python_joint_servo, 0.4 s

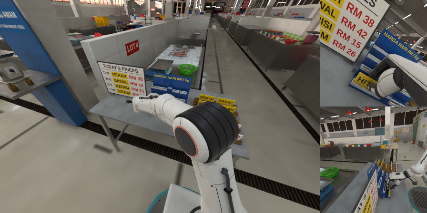R joints -52 25 98 -86 50 94, 609 460 58, 31 3 -95, 95 -5 31, 7, tips 21 51 177, 35 78 179, 9 80 179, -15 61 79, -31 59 72. Torso joints 351. Base. Head 20 42. Camera 20 187 637, 70 26 -67, 34 -94 0
arm.servo_j([-0.906, 0.444, 1.705, -1.500, 0.869, 1.634])
arm.gripper.move(0.007)
arm.move_thumb(0.021, 0.051, 0.177)
arm.move_index(0.035, 0.078, 0.179)
arm.move_middle(0.009, 0.080, 0.179)
arm.move_ring(-0.015, 0.061, 0.079)
arm.move_little(-0.031, 0.059, 0.072)
torso.move(0.351)
base.move(0.000, 0.000, 0.000)
head.move(0.350, 0.727)

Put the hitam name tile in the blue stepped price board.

arm.servo_j([-0.906, 0.409, 1.712, -1.476, 0.880, 1.593])
arm.gripper.move(0.021)
arm.move_thumb(0.021, 0.045, 0.177)
arm.move_index(0.035, 0.086, 0.179)
arm.move_middle(0.009, 0.087, 0.179)
arm.move_ring(-0.014, 0.058, 0.086)
arm.move_little(-0.031, 0.057, 0.077)
head.move(0.347, 0.727)
